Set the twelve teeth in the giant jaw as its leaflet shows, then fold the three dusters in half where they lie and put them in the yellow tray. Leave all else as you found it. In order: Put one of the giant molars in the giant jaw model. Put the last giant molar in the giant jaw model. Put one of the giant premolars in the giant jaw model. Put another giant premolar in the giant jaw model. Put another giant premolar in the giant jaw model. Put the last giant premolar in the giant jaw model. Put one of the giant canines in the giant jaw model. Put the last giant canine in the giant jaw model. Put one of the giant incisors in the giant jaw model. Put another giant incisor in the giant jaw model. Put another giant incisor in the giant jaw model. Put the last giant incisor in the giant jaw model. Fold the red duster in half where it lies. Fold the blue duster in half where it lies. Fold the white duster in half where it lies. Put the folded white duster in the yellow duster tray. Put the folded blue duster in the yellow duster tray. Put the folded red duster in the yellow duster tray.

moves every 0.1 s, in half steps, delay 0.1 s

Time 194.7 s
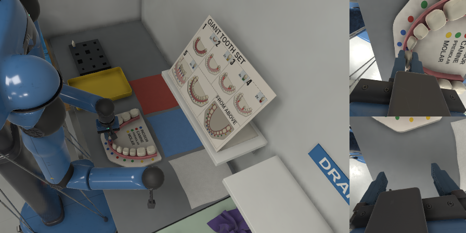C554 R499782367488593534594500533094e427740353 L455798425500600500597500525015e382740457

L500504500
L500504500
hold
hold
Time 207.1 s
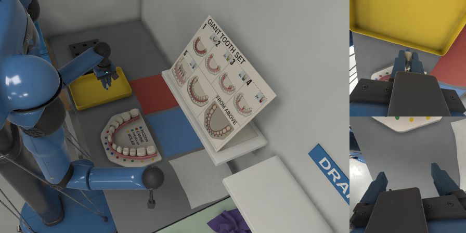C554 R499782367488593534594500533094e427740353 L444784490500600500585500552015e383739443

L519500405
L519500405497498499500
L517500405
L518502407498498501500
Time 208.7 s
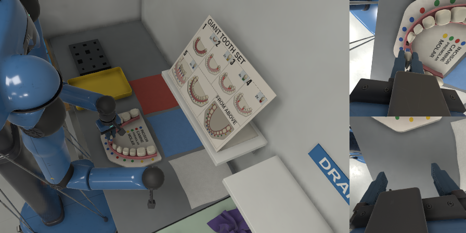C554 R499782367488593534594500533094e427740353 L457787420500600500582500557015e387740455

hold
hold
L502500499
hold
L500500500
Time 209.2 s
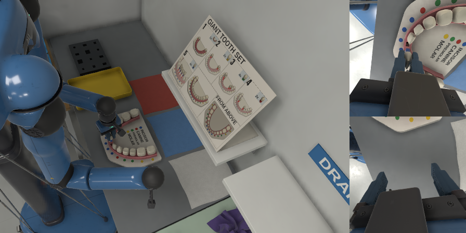C554 R499782367488593534594500533094e427740353 L458789420500600500582500557015e387740455

L498504501
L500508500
L500512500500498500500
L500516500
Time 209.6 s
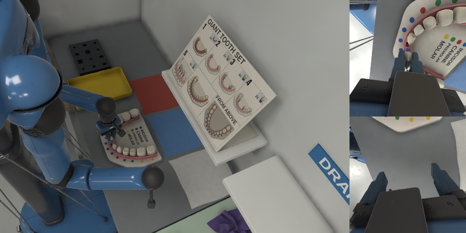C554 R499782367488593534594500533094e427740353 L458790420500600500582500557015e387740455

L500518500
L500518500
L500518500
L500518500
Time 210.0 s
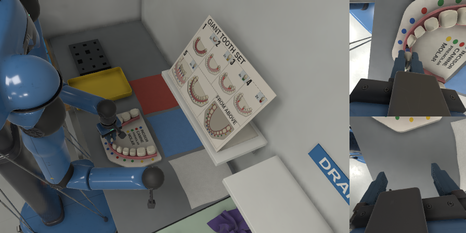C554 R499782367488593534594500533094e427740353 L458794420500600500582500558015e386740456

L498514501
L500510500
hold
hold
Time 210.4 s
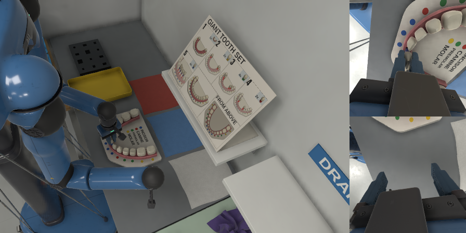C554 R499782367488593534594500533094e427740353 L458797420500600500582500558015e386740456

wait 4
L498502501
L498504501
L500506500
L500506500
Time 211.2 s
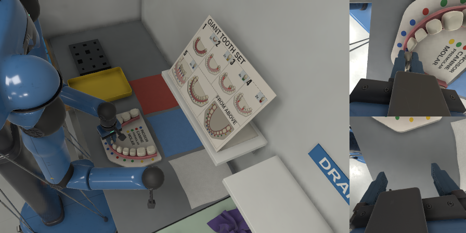C554 R499782367488593534594500533094e427740353 L457798420500600500582500558015e386740456

L502504499
hold
hold
hold
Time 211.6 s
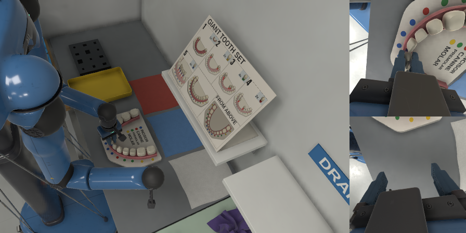C554 R499782367488593534594500533094e427740353 L458799420500600500582500558015e386740456

L498502501
L498506501
L500510500
L500514500
L500514500
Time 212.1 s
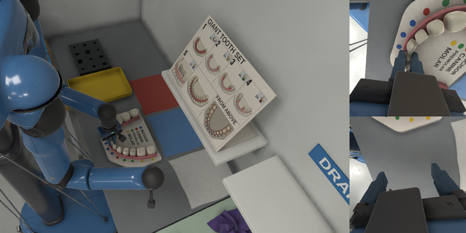C554 R499782367488593534594500533094e427740353 L458800420500600500582500558015e386740456

L499512498
L499510498
L500508500
hold
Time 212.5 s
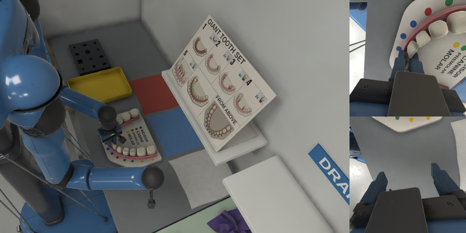C554 R499782367488593534594500533094e427740353 L457803420500600500582500558015e386740456

hold
L500504500500502500515
hold
hold
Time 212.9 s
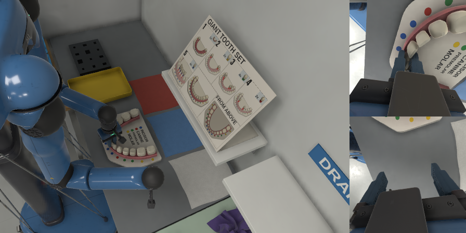C554 R499782367488593534594500533094e427740353 L457803420500600500582500557015e386740456

hold
hold
hold
hold
hold
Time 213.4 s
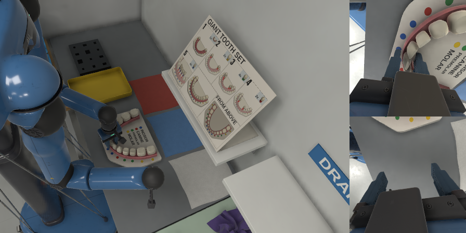C554 R499782367488593534594500533094e427740353 L458803420500600500582500557030e386740456

R500498504500500500470 L500490500
R500496511 L500478500
R498492518502500499500 L500460500
R499488524504498499500 L499448503
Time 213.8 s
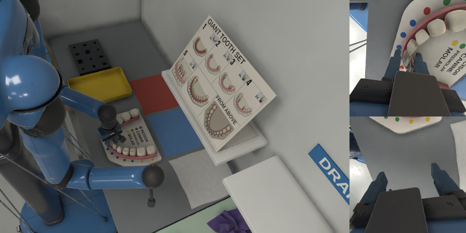C554 R499781369488593534594500533094e427740353 L457800420500600500582500557030e386740456

R498486529504498499500 L502446510502506499500
R499486530504500499500 L505452519504512500500
R499488530504500499500 L510466531509522501500
R499488530504498499500 L512478542511530500500
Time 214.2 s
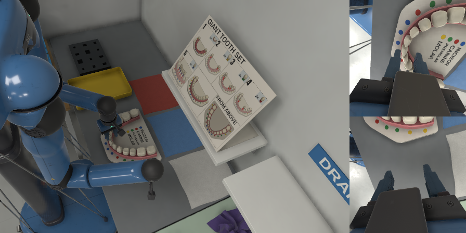C554 R499778375489593536594498534064e427740352 L458789423500600502586499551030e386740456

R497488531504498500500 L514482546511532500500
R497486531504500500500 L514482546511532500500
R499486530504500499500 L514482546510534498500
R499486530504498499500 L512482547510534498500
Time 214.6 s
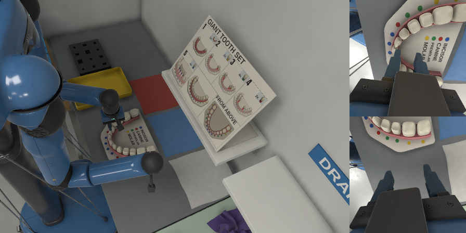C554 R498775382489592539594497534064e427740352 L461785434502600510596496528030e386740455

R499486530504498499500 L512482547513532499500
R499488530504500499500 L514482546513532499500
R499488530504500499500 L515482544511532500500
R499486530504498499500 L516482545511532500500
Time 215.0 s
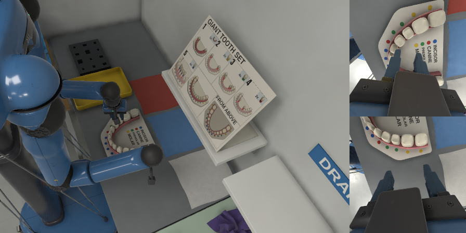C554 R498773389490591541594495535064e428740351 L464781444506598517600494502030e385740454

R499486530504498499500 L516482545512534498500
R499486530504498499500 L513482544512534498500
R499486530504500499500 L513480544511532500500
R499486530504500499500 L515480544511532500500
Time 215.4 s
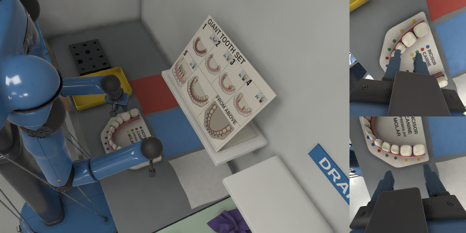C554 R498770396490590543593493536064e429740351 L467777454512597522597494476030e384740454

R499488530504498500500 L515482544512532498500
R499488530504498500500 L513482544513532499500
R497486531504500499500 L513480544511532500500
R497486531504500499500 L513480544510532498500
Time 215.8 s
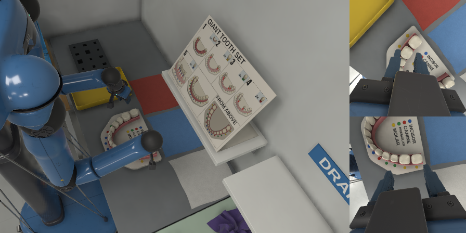C554 R497767403490589545593491536064e431740351 L470772464518595527588497452030e383740453

R499488530504498499500 L512482542510534498500
R499486530504498499500 L511482541509534496500
R499486530504500499500 L513482538505532492500
R499486530504500499500 L515482537504532488500
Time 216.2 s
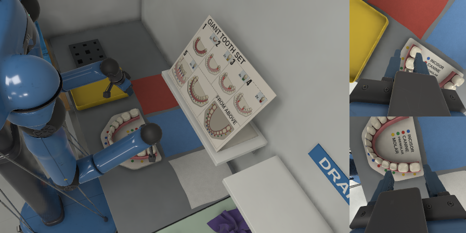C554 R497764410491588547592489537064e433741352 L473768474528592527572498431030e382740451

R498486529504498499500 L514482535502532489500
R498488529504498499500 L513482534502532489500
R499488530504500500500 L513484534502532489500
R499486530504500500500 L511484534502532489500
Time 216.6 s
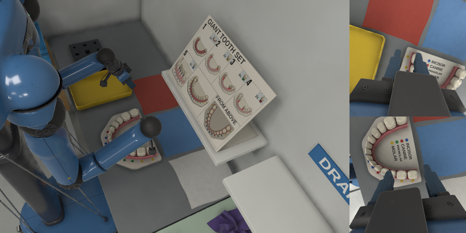C554 R497761416492586550592488537064e436741353 L476764482542589519553494415030e380740448

R499486530504498499500 L511482534502532489500
R499486530504498499500 L511480534502532489500
R497488531504500499500 L510482532502532489500
R497488531504500499500 L510482532501532487500
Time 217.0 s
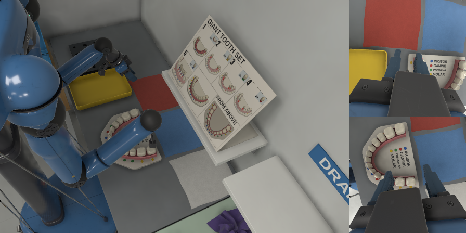C554 R496758423492585552592486538064e438740355 L479760489553584508529491405030e383740446

R499486530504498499500 L510482532501532487500
R499486530504498499500 L509482533502530489500
R499486530 L509482533502532489500
R499486530504500499500 L510480532502532489500
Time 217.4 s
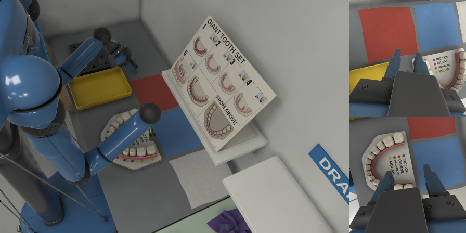C554 R496755430492584554591484538064e441740357 L481756497561579495504490401030e390740449

R499486530504498499500 L509482533502532489500
R498488529504498499500 L508482531502532489500
R499486530504500499500 L508480531502532489500
R499486530504500499500 L506480532502532489500
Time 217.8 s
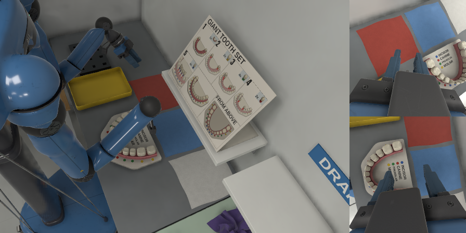C554 R496752437493583556591482538064e444740359 L483752504565573479478492403030e398740457

R498488529504498499500 L506482532502532489500
R499488530504498500500 L506482532502532489500
R499486530504498500500 L506482532500530489500
R498488527504500499500 L505482528500528489500
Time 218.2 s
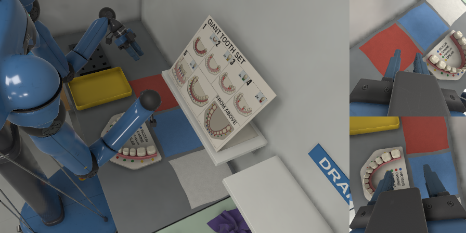C554 R495750444492581558590481539064e446739363 L484748511565567464454497411030e405738469

R499490520 L504486520501520491500
R498494511 L502492512500512496500
L500496504501506497500
R500498500 L500498500
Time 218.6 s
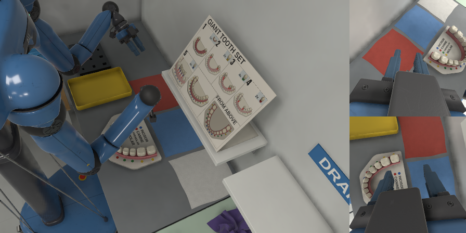C554 R495748448493580559590480538064e448739365 L485746515562564455442500419030e409736477

hold
hold
hold
R500506500e499506498 L500506500e501506502
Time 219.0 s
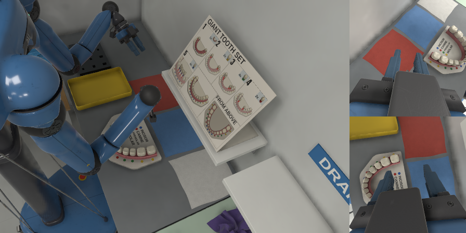C554 R495748448493580559590480538064e448739365 L485746515563564455442500419030e409736477

R500518500e499518498 L500518500e501518502
R500530500e500532500 L500530500e501530502
R500540500e499540498 L500540500e500538500
R500548500e497542497 L500548500e499542498
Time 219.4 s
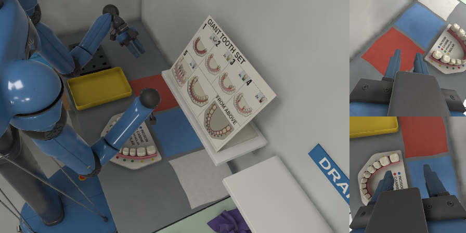C554 R495753448493580559590479538064e448742365 L485751515563564455442500419030e409739477

R500548500e497542497 L500548500e499542498
R500544500e497542497 L497544499e500540500
R497540499e499540498 L497540499e500540500
R497540499e499540498 L500540500e501540502
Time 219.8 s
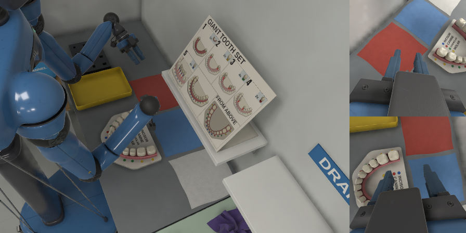C554 R495764448493580559590479538064e447752364 L485762515563564455442500419030e409749477

R500538500e500540500 L500536500e501540502
R500536500e501540502 L500536500e501540502
R500540500e500540500 L500540500e500540500
R500540500e500540500 L500542500e500540500
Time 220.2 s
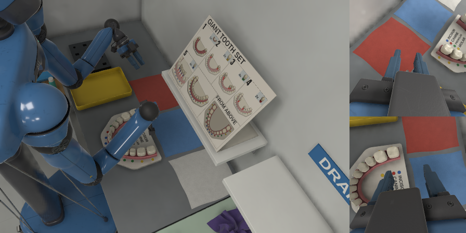C554 R495773448493580559590480538064e447761364 L485770515563564455442500419030e409758477

R500538500e500540500 L499538498e501540502
R500538500e500540500 L499538498e501540502
R500538500e500540500 L500538500e501540502
R500538500e500540500 L500538500e501540502
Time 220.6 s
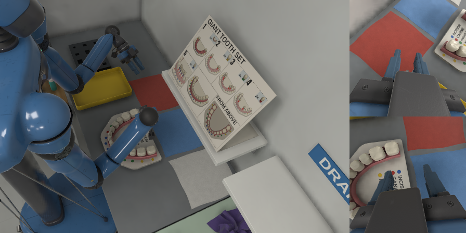C554 R495782448493580559590479538064e447770364 L485780515563564455442500419030e409767477

R500532500e503540501 L500532500e501538504
R499522498e503534503 L500522500e504532505
hold
hold
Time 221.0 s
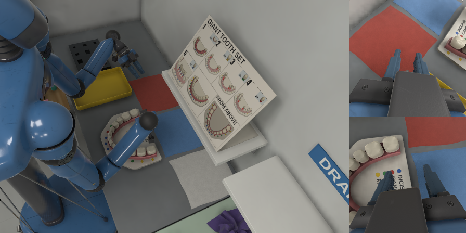C554 R495788448493580559590480538064e448778365 L485786515563564455442500419030e409775477

R500500500
hold
hold
R504508509 L501506504503504503534
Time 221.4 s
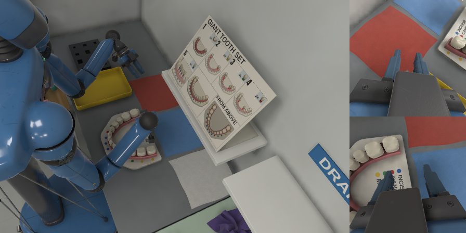C554 R495788448493580559590479538064e448779365 L485785515563564455442500419030e409775477

R511518522 L506510510507506506500
R522532541501498502500 L514516518511510511500
R530544555499498503500 L516526526515516516500
R535548562497500503500 L521530531518518519500
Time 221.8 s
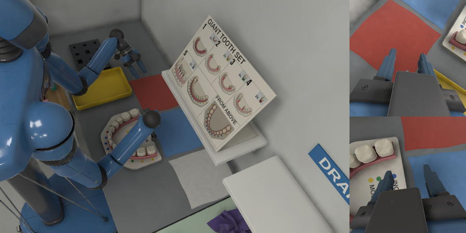C554 R498793455492580559590481539064e450778368 L487788518556570456436502423055e412774480

R537544563500502504500 L521528533521518520500
R533534558498502505500 L519526531521518520500
R531524552497500508500 L516526530520518518500
R532514550497500508500 L515524528520518518500
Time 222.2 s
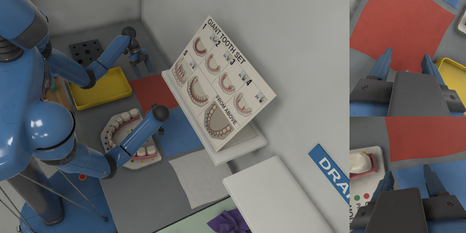C554 R506802468488581557591485539064e458774377 L491795525538584460426502433064e421769487

R532510550497500508500 L517524528520518518500
R532508550497500510500 L519526527521520515500
R534508549495500510500 L523530525518522514500
R533506547495500508500 L523530521517522511500
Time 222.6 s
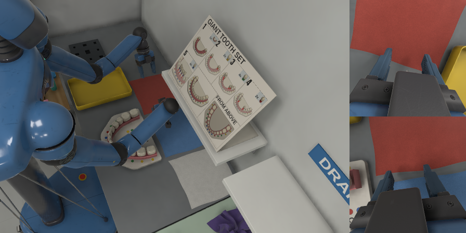C554 R513805479482582555591493540064e468766388 L495801531521593469416500446064e429763492

R529506547497500508500 L520528518516522507500
R522504534498502505500 L514522509510518505500
R514502520499502503500 L508512505508512503500
hold
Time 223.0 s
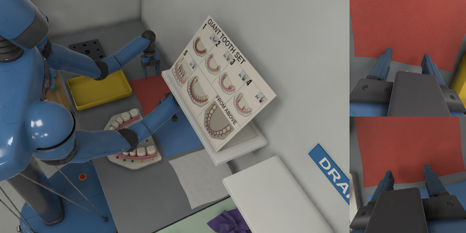C554 R519806488478582553592500540064e477755398 L499807535511596475409500459064e436758494

R501498502500500500500
hold
L500500500
hold
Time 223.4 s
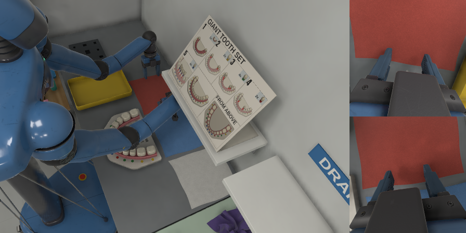C554 R519806489477582553592500540064e479754400 L500807535510597476408500460064e436758494

R499502498 L500502500
R499506498 L500506500
R500510500 L500512500
R500514500 L500514500
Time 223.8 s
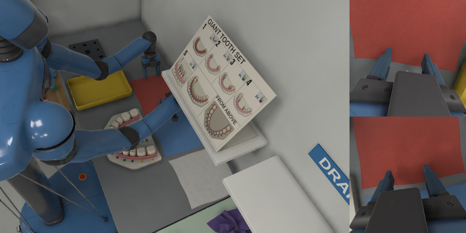C554 R519807489477582553592500540064e478754400 L500808535510597476408500460064e436758494

R500516500 L500516500
R500516500 L500516500
R500512500 L500512500
R497508499 L499508498
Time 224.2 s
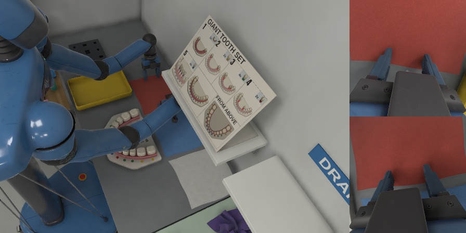C554 R520811489477582553592500540064e479753400 L500812535510597476408500460064e436758493

hold
hold
R500504500
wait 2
R500504500500500500497 L500504500500500500497
hold
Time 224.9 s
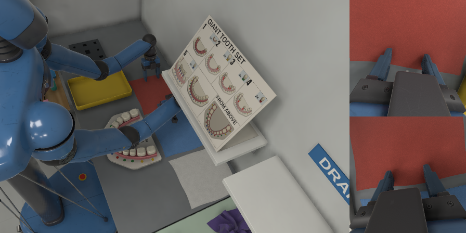C554 R520811489477582553592500540064e479753400 L500812535511597476408500460064e436758493

hold
L500504500500500500497
R500504500500500500497
L500504500500500500497
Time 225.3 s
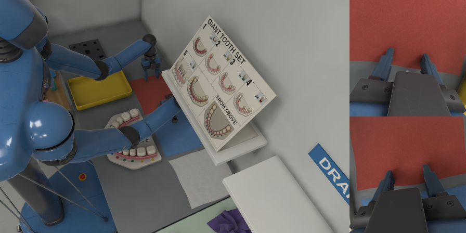C554 R519811489477582553592500540059e479753400 L500812535510597477408500460059e436758493

R500504500498500501497
L500504500500500500497
R500504500499500498497
L500504500499500498497
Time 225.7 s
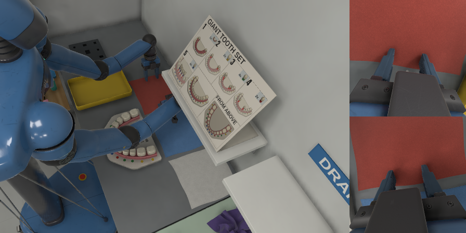C554 R519811489477582553592500540053e479753400 L500812535510597477408500460054e436758493

R500504500500500500497
L500504500500500500497
R502504499500500500497
L502504499500500500497
